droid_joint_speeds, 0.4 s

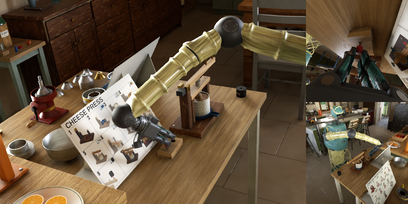R joints 109 -14 52 67 126 107 -3, 701 162 835, -27 -65 -71, 92 -38 0, 17. Torso joints 515. Camera -75 1129 1681, 57 -67 -48, -79 -60 -11

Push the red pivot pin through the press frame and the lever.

[0.11, 0.06, 0.08, 0.05, 0.07, 0.05, 0.02, 0.93, 0.000]
